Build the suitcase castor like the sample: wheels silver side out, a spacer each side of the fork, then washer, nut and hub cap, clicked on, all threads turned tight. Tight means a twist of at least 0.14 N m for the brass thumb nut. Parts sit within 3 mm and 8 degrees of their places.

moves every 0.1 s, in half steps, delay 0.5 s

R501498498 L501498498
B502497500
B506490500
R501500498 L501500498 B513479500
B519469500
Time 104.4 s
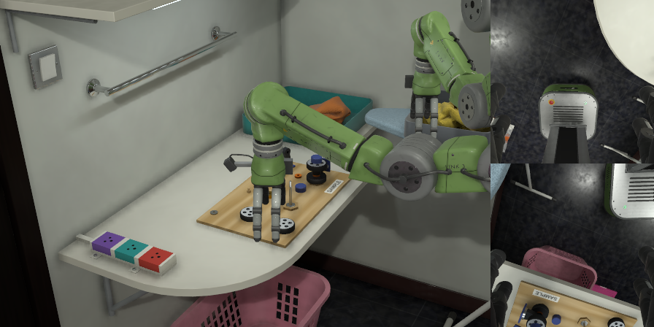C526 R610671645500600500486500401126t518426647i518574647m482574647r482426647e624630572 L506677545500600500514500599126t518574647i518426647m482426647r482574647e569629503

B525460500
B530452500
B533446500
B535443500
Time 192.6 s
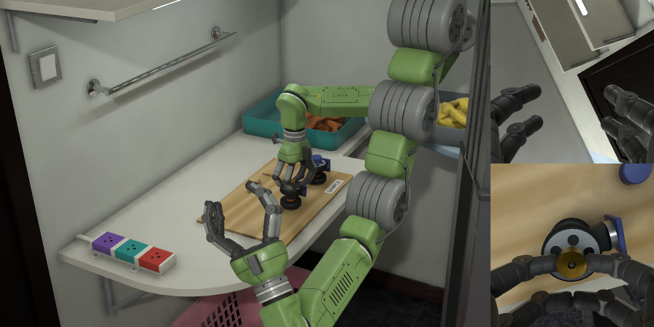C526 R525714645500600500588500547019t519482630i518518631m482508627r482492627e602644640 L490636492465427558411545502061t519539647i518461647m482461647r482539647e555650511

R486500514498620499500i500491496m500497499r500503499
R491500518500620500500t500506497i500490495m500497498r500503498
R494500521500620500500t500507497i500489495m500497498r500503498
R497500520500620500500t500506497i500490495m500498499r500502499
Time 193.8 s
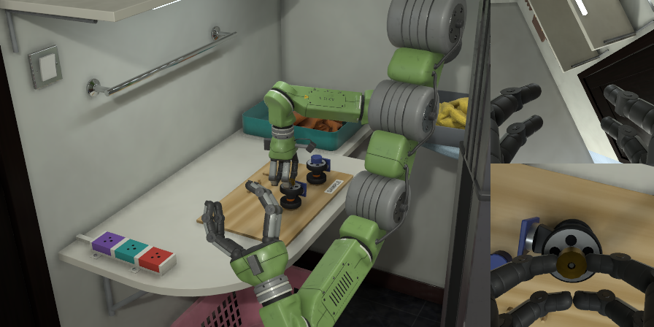C526 R519714651500600499459499409019t519482631i518518631m482508627r482492627e595651641 L490636492465427558411545502061t519539647i518461647m482461647r482539647e555650511

R521500499498616499500i501493497
R518500496498598499500t500505498i501492496m500499499r500501499
R514500496500574500500i501491496m500498499r500502499
R507500498500542500500i501491496m500497499
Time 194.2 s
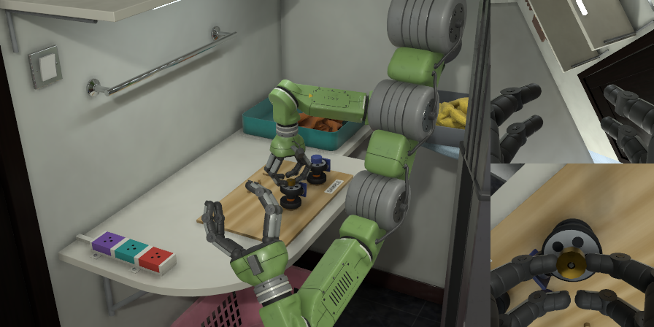C526 R522714654500600499404499472020t519482631i518518631m482510628r482490628e598652640 L490636492465427558411545502061t519539647i518461647m482461647r482539647e555650511

R504500501500516500500t500506497i501490496m500498499r500502499
Ri501491496
hold
R502500501t500504498i501493497
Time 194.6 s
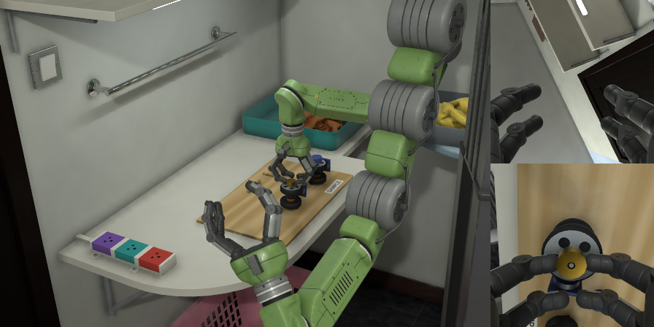C526 R526714653499600499414500550020t519482631i518518631m482510628r482490628e602653639 L490636492465427558411545502061t519539647i518461647m482461647r482539647e555650511

R502500501500498500500t500501499i500498499
R502500501500492500500t500499500i500501500m500501500r500499500
R500500503500484500500t500499500i500501500m500502500r500498500
R499500504500472500500t500498500i500501500m500503500r500497500
R495500506500450500500t500497500i500502500m500503500r500496500
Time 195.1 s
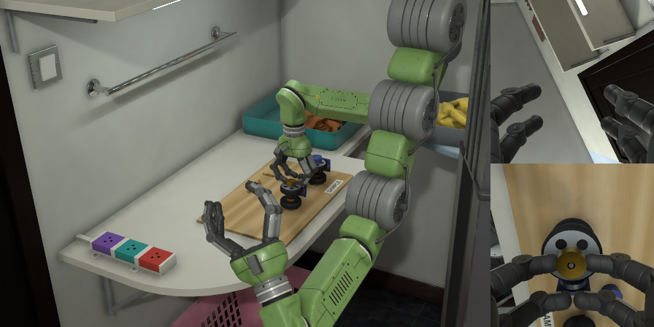C526 R526714653499600499417500556019t519482631i518518631m482508627r482492627e602653639 L490636492465427558411545502061t519539647i518461647m482461647r482539647e555650511

R491500505500426500500t500495501i500504500m500504501r500495501
R486500504500404500500t500497500i500504500
R483498502499388502500t500500499m500502500r500498500
R481498498499382502500i500500499m500504501r500496501
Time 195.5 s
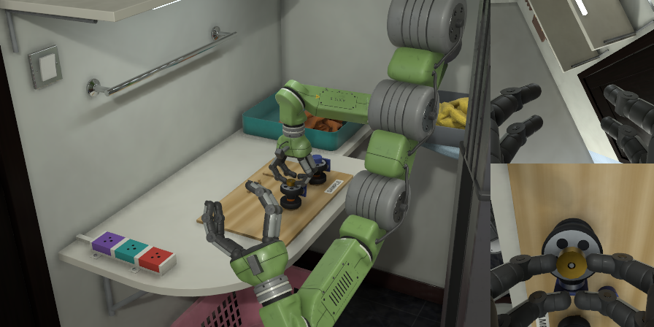C526 R526714653500600499411500546024t519480631i518520631m482510627r482490627e602653640 L490636492465427558411545502061t519539647i518461647m482461647r482539647e555650511

R484500495500382500500t500502500i500498500m500506502r500495502
R486498492502382501500i500497500m500506502r500495502e485486503 Le500502500
R490498487499380502500i500498500
R494498485499380502500t500501500r500498501
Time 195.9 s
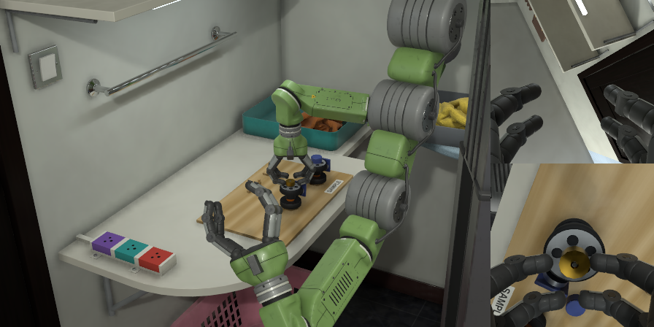C526 R523714654500600499401500483031t519476631i518524631m482513628r482485628e598652640 L490636492465427558411545502061t519539647i518461647m482461647r482539647e555650511

R495500483499382502500
R499500482502382501500m500501501
R502498484502382501500
R508500483500380500500
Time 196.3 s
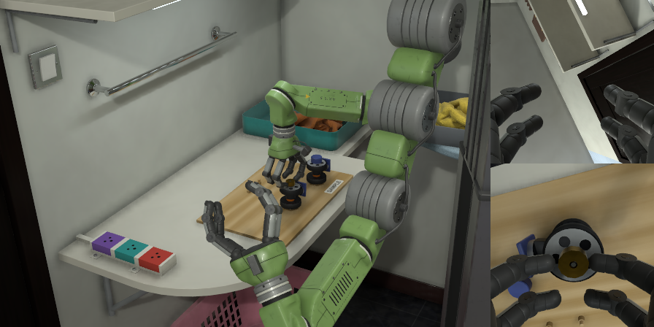C526 R519714652500600499448500415027t519478631i518521631m482519630r482481630e595650641 L490636492465427558411545502061t519539647i518461647m482461647r482539647e555650511

R512500484499380502500
R516500487499380502500
R517500491500382500500
R519498495500382500500
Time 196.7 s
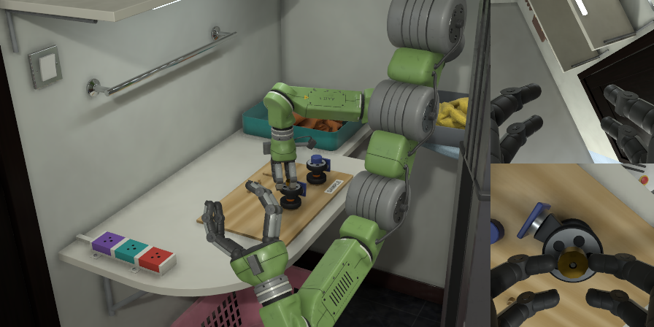C526 R519714648500600500531500405026t519479631i518521631m482520630r482480630e595649641 L490636492465427558411545502061t519539647i518461647m482461647r482539647e555650511

R521500499500382500500e518484499
R522500502499380502500e520480498 Le502504501
R521500506499380502500
R521500509500382500500
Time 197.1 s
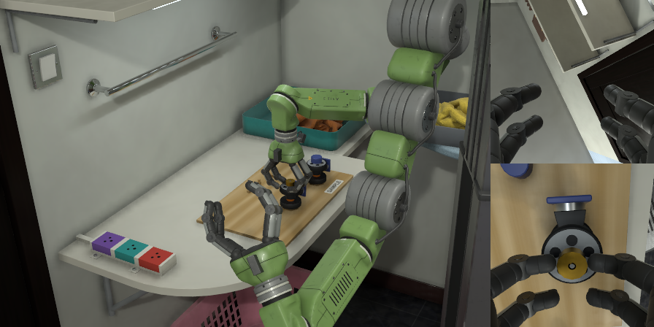C526 R521714645500600500588500452026t519479631i518521631m482521631r482480630e597647641 L490636492465427558411545502061t519539647i518461647m482461647r482539647e555650511

R516498512502382501500
R513498516500382500500
R511500519500380500500
R507500521499380502500
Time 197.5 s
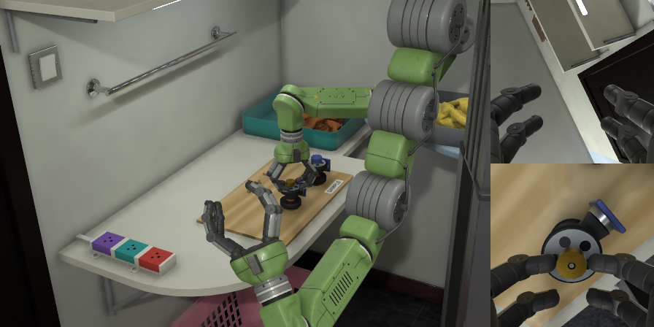C526 R525714645500600500589500545026t519479631i518521631m482521631r482480630e602644640 L490636492464427558411545502061t519539647i518461647m482461647r482539647e556651511

R504500521499384502500
R501500518500402500500
R499500514502426501500
R499498507502458501500
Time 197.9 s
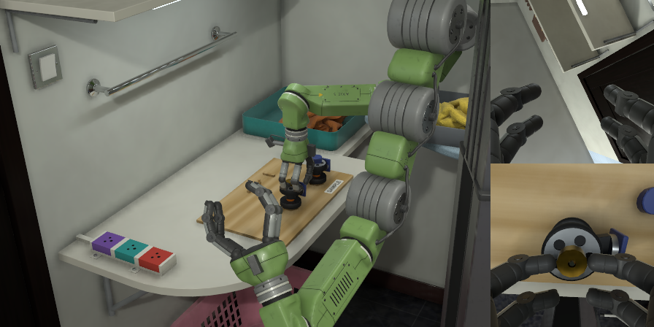C526 R528714648500600500525500597026t519479631i518521631m482521631r482480630e604641640 L490636492465427558411545502061t519539647i518461647m482461647r482539647e556650511

hold
R502500501
hold
Rt500503500i500497500m500497500r500502500
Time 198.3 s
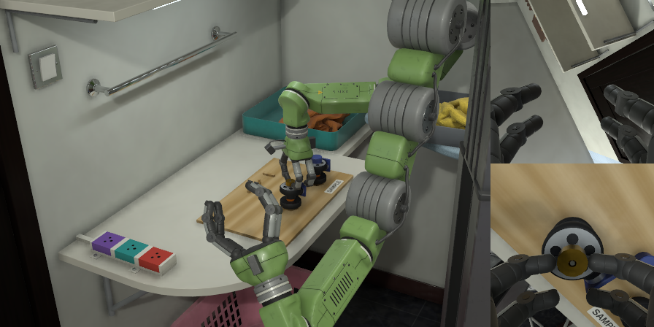C526 R528714651499600500456500590026t519479631i518521631m482521631r482480630e603639639 L490636492465427558411545502061t519539647i518461647m482461647r482539647e556650511

R500498500500502500500t500505500i500495500m500495500r500504500
R500498500500504500500i500499500m500495500r500505500
R500500500499508502500t500499500i500501500m500496500r500504501
R503500500499510502500t500501498i500494497m500497498r500503498
R503500500500516500500t500504497i500488495m500493496r500506496
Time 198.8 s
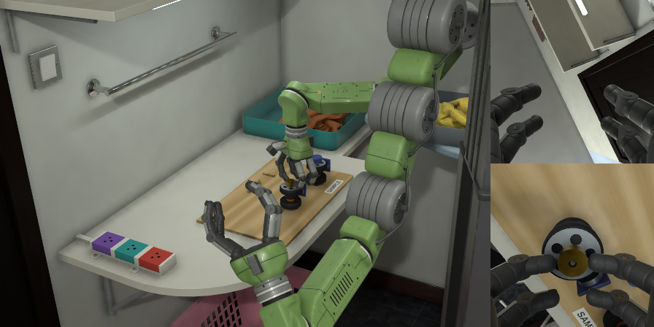C526 R527714651499600500450500587026t519479631i518521631m482521631r482480630e603639640 L490636492465427558411545502061t519539647i518461647m482461647r482539647e556650511

R502500497498524499500t500508496i500486493m500490494r500509494
R502498494500542500500i500488494
R505498491500564500500t499509497i500489496m500496499r500504499
R503498487500588500500t499506498i500493498m500502502r500498502
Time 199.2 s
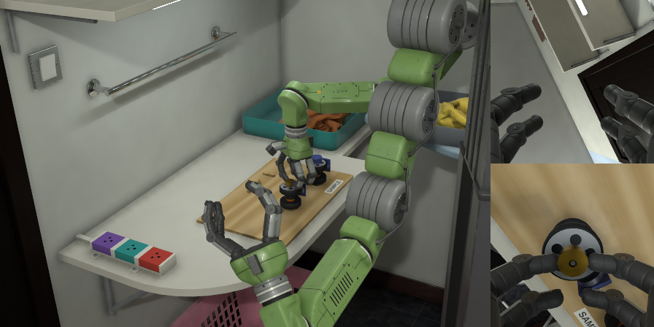C526 R527714651499600500453500588023t519482631i518521631m482516631r482484630e603639640 L490636492465427558411545502061t519539647i518461647m482461647r482539647e556650511

R500500484500608500500t500505498m500503503r500497503
R495500483500618500500i500491497
R492500484498620499500i500491496m500501500r500499500
R489500489498620499500e488508503
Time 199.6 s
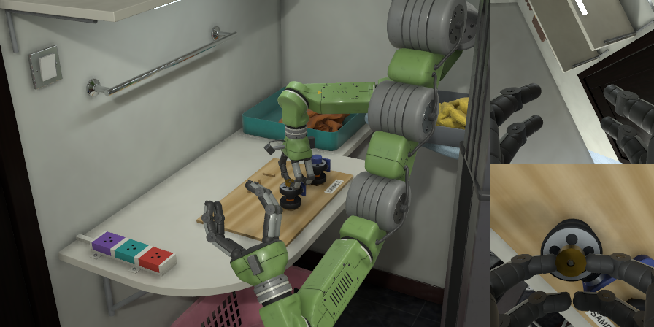C526 R527714650499600500470500596020t519482630i518518630m482507625r482492625e603640640 L490636492465427558411545502061t519539647i518461647m482461647r482539647e556650511

R486500492500622500500e486506502
R484500495500622500500
R484500498500620500500
R483500502500620500500
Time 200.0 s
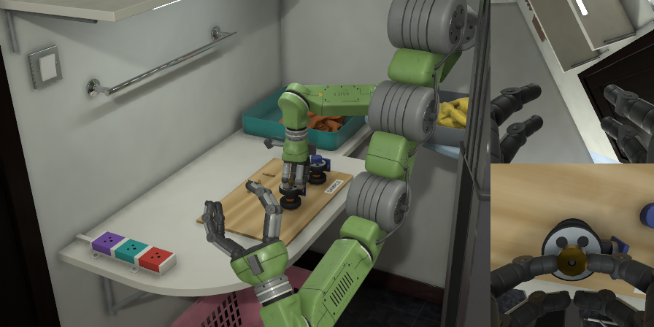C526 R527714647499600500541500591020t519482631i518518631m482509628r482490628e604642640 L490635492465427558411545502061t519539647i518461647m482461647r482539647e556650511

R482500506500620500500
R484500510499620502500
R487500513499620502500t500506497m500499500r500501500
R492500517498622499500
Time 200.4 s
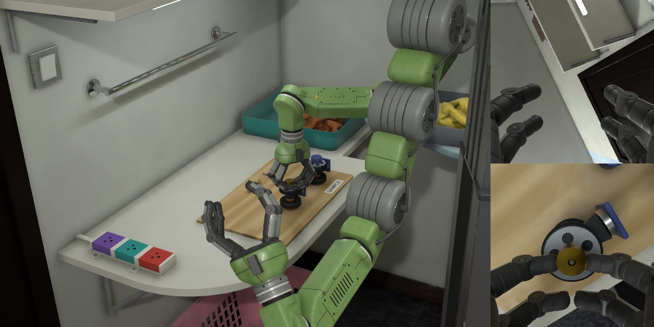C526 R523714644500600500598500517020t519482631i518518631m482509627r482490627e600645641 L490636492465427558411545502061t519539647i518461647m482461647r482539647e556651511

R495500519498620499500
R497500520500620500500
R501500521500620500500
R507500521500620500500
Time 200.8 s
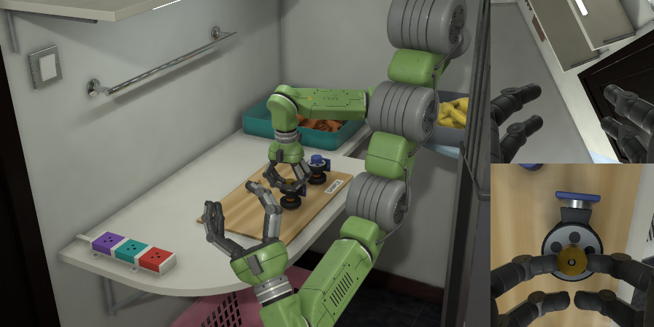C526 R520714645500600500584500445020t519482631i518518631m482509627r482490627e597647641 L490636492464427558411545502061t519539647i518461647m482461647r482539647e556651511

R511500519500620500500
R515500517500620500500t500505498i500492497m500501501r500499501
R517500514498620499500
R518500509498620499500
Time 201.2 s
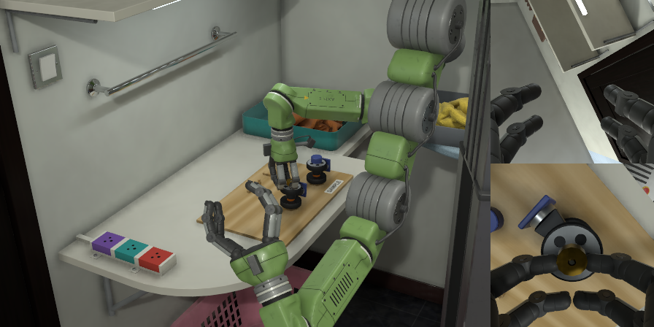C526 R518714649500600499501499400019t519482630i518518631m482508627r482491627e595650641 L490636492465427558411545502061t519539647i518461647m482461647r482539647e556651512

R519500508500620500500m500501500
R520500503501620498500t500504498i500493497r500499500
R521500499500616500500
R517500495500598500500
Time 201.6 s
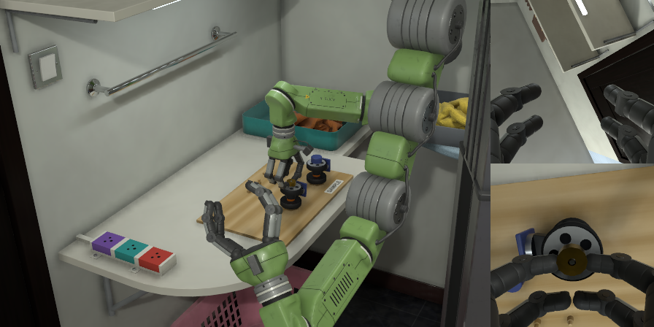C526 R520714653500600499425499434020t519482630i518518631m482508628r482490627e597652641 L490636492465427558411545502061t519539647i518461647m482461647r482539647e556651511

R512500494500576500500t500505498i500492497e511498499
R507500498500544500500m500499499r500501499e503496500
Rm500501500
Rt500503498i500495498m500502501r500498501
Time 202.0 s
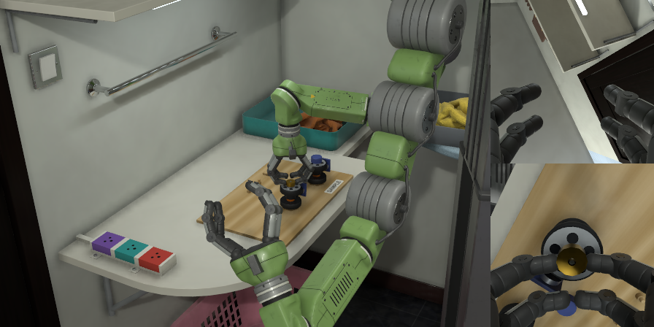C526 R523715654500600499400500504020t519482631i518518631m482509628r482490628e599653640 L490635492465427558411545502061t519539647i518461647m482461647r482539647e556651512

Rt500503499m500503502r500497502
Rt500502499i500497499m500502501r500498501
R502500501500496500500t500501500i500499500m500499500r500501500
R502500501500492500500t500499500i500501500m500499499r500502499
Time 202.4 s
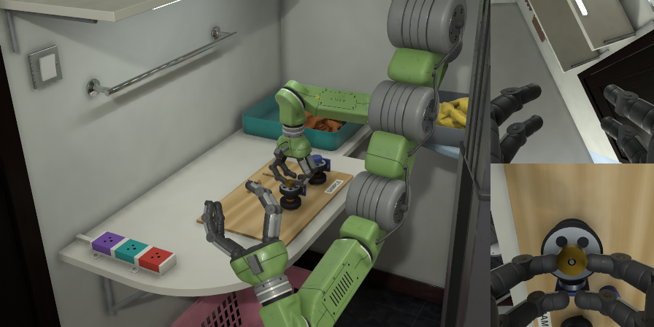C526 R526714653499600500417500556020t519482631i518518631m482509628r482489628e602653640 L490635492465427559411545502061t519539647i518461647m482461647r482539647e555650511

R500500503500484500500m500500499r500500499
R499500504500472500500t500498500i500501500m500502499r500498499
R493500505500450500500t500498500i500502500m500503500
R491500505500426500500t500496500i500504500m500504500r500496500
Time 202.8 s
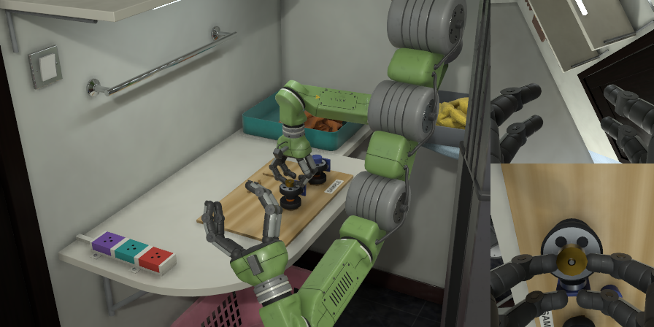C526 R526714653499600499417500556021t519482631i518519631m482511629r482488629e602653639 L490636492465427558411545502061t519539647i518461647m482461647r482539647e555650511

R486498504500404500500t500497500
R485498503500390500500t500499500i500500499m500506502r500495502
R483498499499382502500t500501500m500506502r500495502
R484500495499380502500t500502500i500498500m500505502
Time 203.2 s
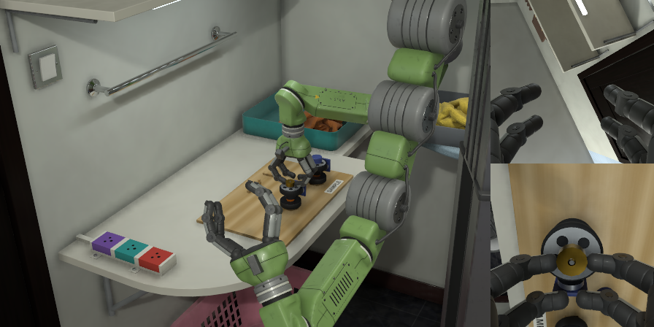C526 R525715653499600499411500546024t519480631i518520631m482511628r482488628e602653640 L490636492465427558411545502061t519539647i518461647m482461647r482539647e556650511

R485498490500380503500r500497501
R487500487502380501500i500499500r500498501
R492500484500380500500e492488501
R496498482500380500500e494486501
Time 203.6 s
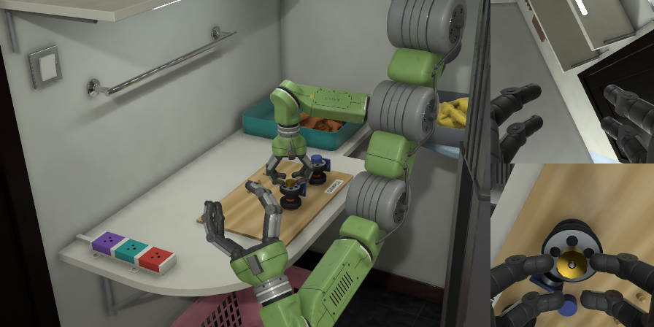C526 R522715654500600499404500473030t519477631i518523631m482517629r482483629e597652640 L490636492465427558411545502061t519539647i518461647m482461647r482539647e556650511

R501498483499380502500e500486500 Le500504500
R505500484499380502500
R508500483500382500500
R511498486502382501500
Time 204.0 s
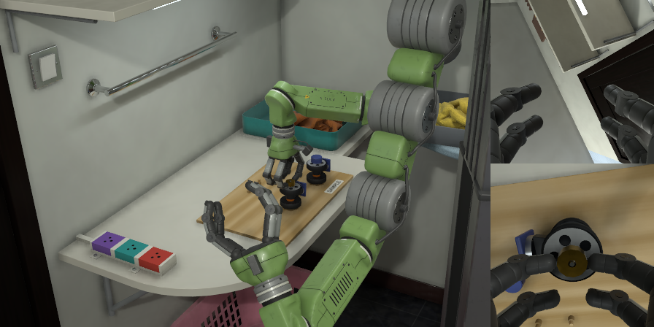C526 R519715651500600500458500409026t519479631i518521631m482520630r482480630e595650641 L490636492465427558411545502061t519539647i518461647m482461647r482539647e556650511

R516500487499380502500
R517500491499380502500
R519500495500380500500
R521500499500382500500
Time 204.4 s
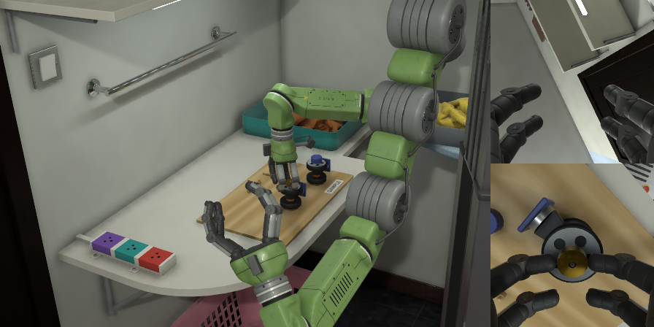C526 R519714647500600499541499409026t519479631i518521631m482520630r482479630e595648641 L490636492465427558411545502061t519539647i518461647m482461647r482539647e556651511

R522500502500382500500
R521498506499380502500
R518498509499380502500
R517500514500382500500
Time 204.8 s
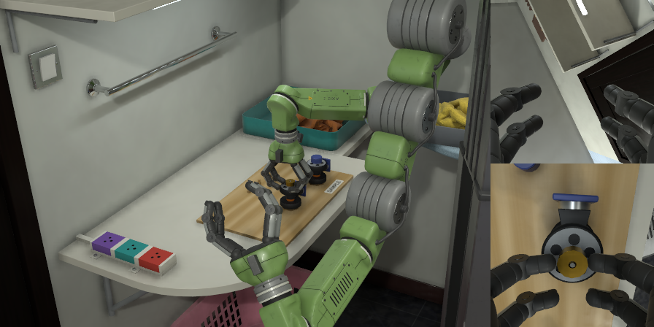C526 R521715645500600500596500472026t519479631i518521631m482520630r482479630e599646641 L490636492465427558411545502061t519539647i518461647m482461647r482539647e556651512

R515500517502382501500e510482497
R511500519500380503500e505482497
R507500521499380502500e500486497
R504500521500384500500e494490498
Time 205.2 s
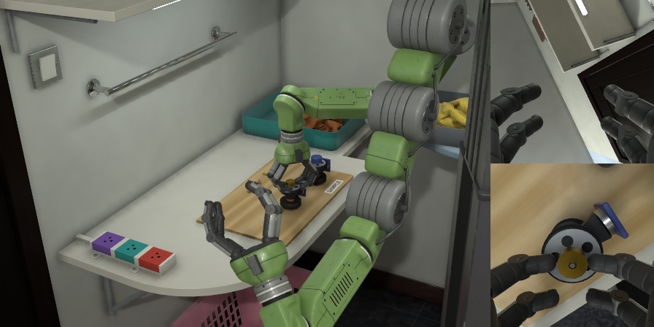C526 R525714645500600500584500555026t519479631i518521631m482520630r482479630e602644640 L490636492465427558411545502061t519539647i518461647m482461647r482539647e556651511

R499498517502402501500e493490499 Le502506501
R498500512500426500500
R499500507500458500500
hold
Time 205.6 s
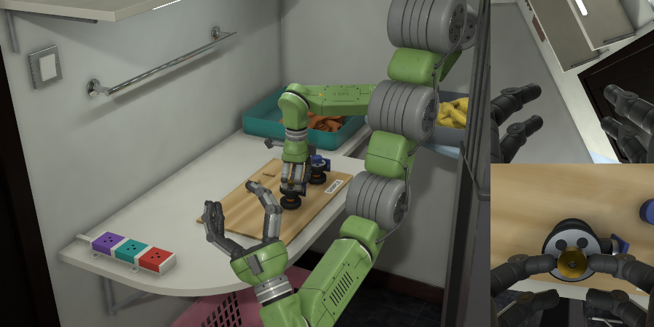C526 R528715648499600500514500599026t519479631i518521631m482520630r482479630e604640640 L490635492465427558411545502061t519539647i518461647m482461647r482539647e555650511

hold
R502500501500500500500
hold
Rt500503500i500497500m500498501r500502501
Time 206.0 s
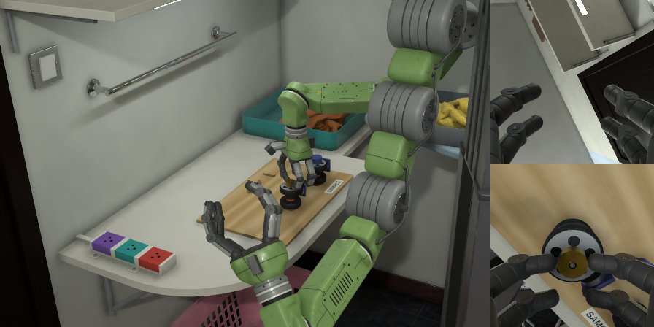C526 R527715651500600499452500588026t519479631i518521631m482520630r482479630e602639640 L490636492465427558411545502061t519539647i518461647m482461647r482539647e556651511

R503498502500502500500t500505500i500495500m500496501r500504501
R504498501500506500500t499505500i500495500m500495500r500505500
R504500501500508500500t499499499i500499499m500499499r500501499
R503500500499510502500t500502498i500494497m500496498r500504498
R503500500499516502500t500505496i500490494m500492495r500508495
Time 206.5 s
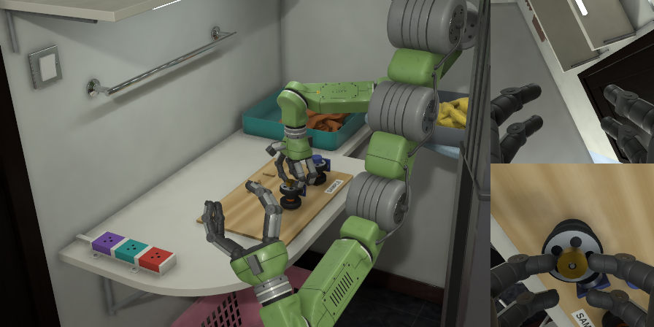C526 R527715651500600500449500586025t519479631i518521631m482520630r482480630e602639640 L490636492465427558411545502061t519539647i518461647m482461647r482539647e556650511

R504500498500524500500t500508496i500488494m500489494r500511494
R505498494500542500500m500492496r500508496
R505498491500564500500t500509496i500487494m500494498r500506498
R503498487500588500500t500509496m500497500r500503500
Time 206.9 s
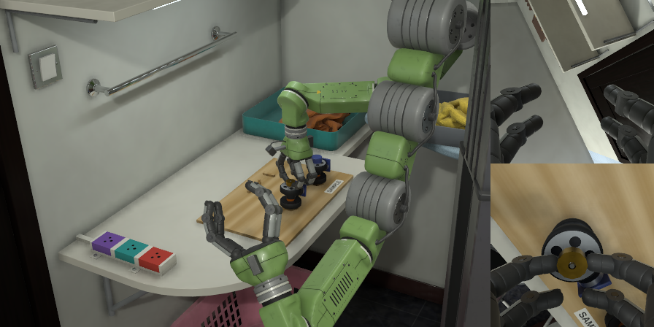C526 R527715651500600500453500588022t518481631i518519631m482517630r482483630e603639640 L490636492465427558411545502061t519539647i518461647m482461647r482539647e556650511

R500498484500608500500
R496498482500618500500t500508497i500487495m500499500r500501500
R492498484500620500500t500507497i500489496m500500501r500500501
R490500487500620500500t501505497i499491496m500502501r500498501
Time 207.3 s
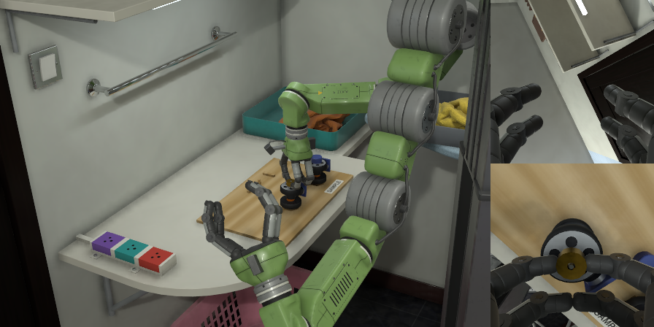C526 R528715650499600500475500597019t518482630i518517630m482507625r482493625e603640640 L490636492465427558411545502061t519539647i518461647m482461647r482539647e556650511

R486500492500620500500t501504498i499493497m500504502r500496502
R485500493497620500500t500503499i499494498m500504502r500496502
R482500496499622502500i499495498m500504502r500496502
R482500501500622500500i499495498
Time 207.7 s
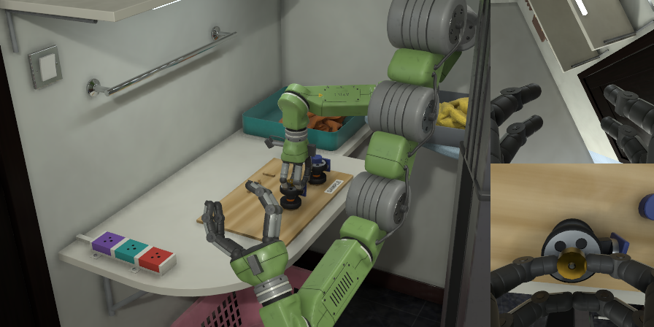C526 R527715646500600500559500581019t518483631i518518631m482507626r482493627e603643640 L490636492465427558411545502061t519539647i518461647m482461647r482539647e556650511

R482500506498620499500i499494497m500501500r500499500
R484500510498620499500t500504498i499492497m500499499r500501499
R486500514500620500500t500506497i499491496m500497498r500503498
R489500517500620500500i499490495m500496498r500504498e487506500
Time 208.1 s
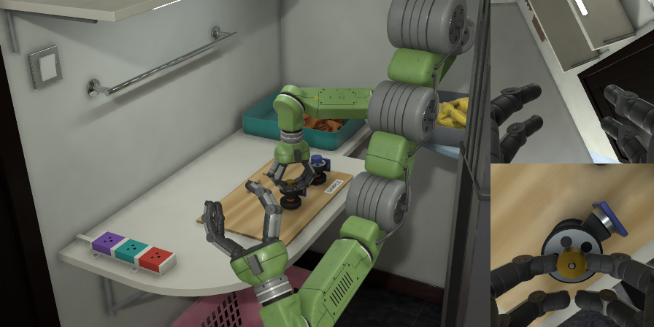C526 R524715644500600500598500518020t519482631i518518631m482510628r482489628e601645641 L490636492465427558411545502061t519539647i518461647m482461647r482539647e556650511

R495500519500620500500t500507497i499489495m500496498r500504498e489502501
R498500522500620500500i499489495
R501500521500620500500i499490496m500499500r500501500
R504500521500620500500t500505498i499491496m500501501r500499501
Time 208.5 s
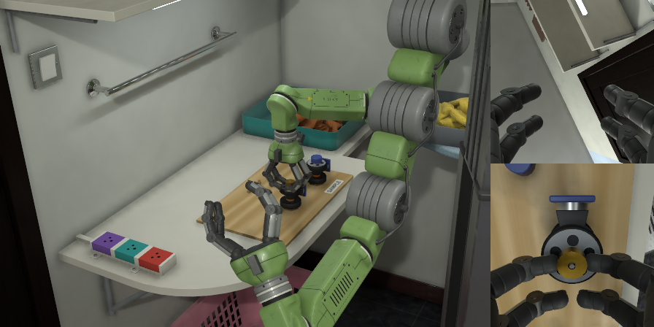C526 R520715646500600500578500437020t518482631i518518631m482511628r482488629e597648641 L490636492465427558411545502061t519539647i518461647m482461647r482539647e556650511

R511500519498620499500i499491496m500502501r500498501
R515500517498620499500t500504498i499492497m500503501r500498501
R517500514500620500500i499493497m500503501r500497501
R518500512500620500500t501503498i498494497
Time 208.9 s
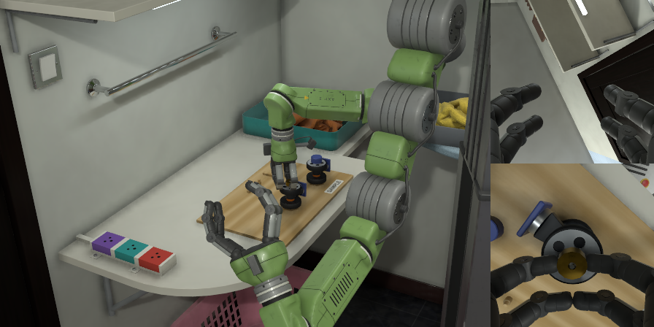C526 R518715649500600500502500400019t518483631i518518631m482507627r482492627e595649641 L490636492465427558411545502061t519539647i518461647m482461647r482539647e556651511

R519500508500620500500i498494497
R520500503500620500500t500505498i498492497m500499500r500501500
R521500499500616500500t500506497i498490496m500497499r500503499
R518500496498600499500t500507497i498489496
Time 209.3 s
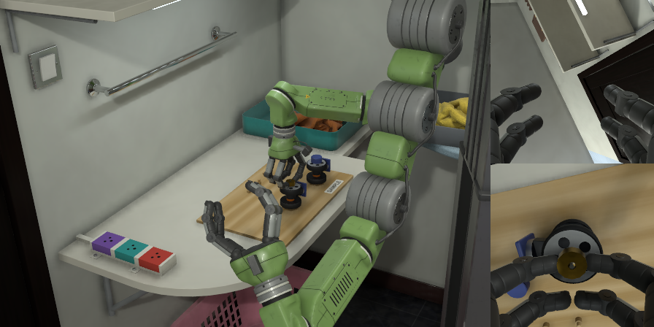C526 R520715653500600499425499433019t518482631i518518631m482510628r482491628e596651641 L490636492465427558411545502061t519539647i518461647m482461647r482539647e556651511

R514500496498576499500i498490495
R507500498500542500500t500506498i498491496
R504500501500516500500i498491496m500501500r500499500
Rt500505498i498492497m500502501r500498501
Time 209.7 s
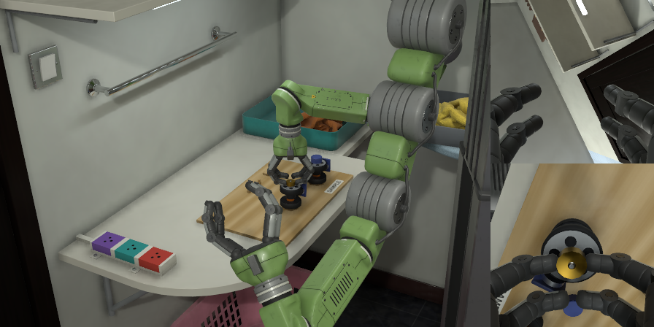C526 R524715654499600499401499513019t519482631i518518631m482510628r482489628e600653640 L490636492465427558411545502061t519539647i518461647m482461647r482539647e556651511

Rt500504498i498493497m500503501r500497501
Rt500503499i499495498m500502501r500498501
R502500501500496500500t500501500i500498500m500499500r500501500
R502500501500492500500t500499500i500501500m500499499r500501499
